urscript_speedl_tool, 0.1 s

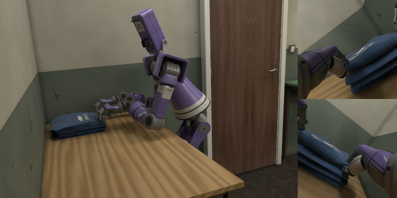R -411 483 1876, -57 79 -23, -73 -62 -30, 2, tips 20 42 122, 20 61 126, 4 58 125, -13 53 122. L -350 477 1671, -60 78 -17, 75 63 21, 6, tips 15 -38 123, 20 -58 126, 3 -60 125, -13 -53 122. Base. Camera 1361, -1 21 98, 100 7 0

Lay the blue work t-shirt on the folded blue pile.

speedl(in_tool([0.000, 0.000, 0.000, 0.00, 0.00, 0.00]), a=5) # right
rq_move(255) # right
set_thumb([0.000, 0.000, 0.000]) # right
set_index([0.000, 0.000, 0.000]) # right
set_middle([0.002, -0.013, 0.001]) # right
set_ring([0.000, 0.000, 0.000]) # right
speedl(in_tool([0.000, 0.000, 0.000, 0.00, 0.00, 0.00]), a=5) # left
rq_move(255) # left
set_thumb([0.000, 0.000, 0.000]) # left
set_index([0.000, 0.000, 0.000]) # left
set_middle([0.000, 0.000, 0.000]) # left
set_ring([0.000, 0.000, 0.000]) # left
set_base([0.000, 0.000, 0.00])
